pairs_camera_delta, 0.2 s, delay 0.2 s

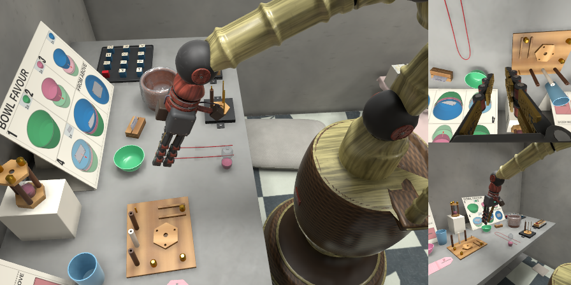R -123 28 827, -34 63 70, 14 77 -63, 24. Camera 801, 0 -64 -77

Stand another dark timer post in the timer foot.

position x=-35 y=+80 z=-43 rotation rx=-0.8 ry=-7.0 rz=-5.3
